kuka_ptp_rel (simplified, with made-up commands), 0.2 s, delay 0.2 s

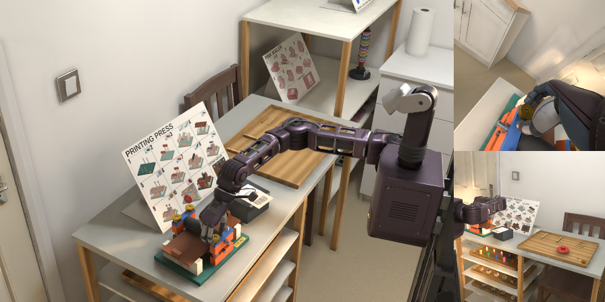R joints 89 10 -95 76 91 -47 -1, 539 135 116, 0 1 -100, 40 92 1, 32, tips 13 17 104, 20 61 105, 5 62 105, -8 34 56, -18 33 50. Torso joints 573. Base. Camera 170 1191 1153, 25 -80 -55, -95 -30 0

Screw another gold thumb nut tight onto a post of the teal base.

PTP_REL {A1 0.03, A2 -0.15, A3 -0.09, A4 -0.11, A5 0.12, A6 -0.28, A7 -0.07}
GRIP(23.0)
SET_thumb({thumb_x -0.1, thumb_y 5.7, thumb_z 0.1})
SET_index({index_x 0.0, index_y -4.0, index_z 0.0})
SET_middle({middle_x 0.1, middle_y -4.0, middle_z 0.2})
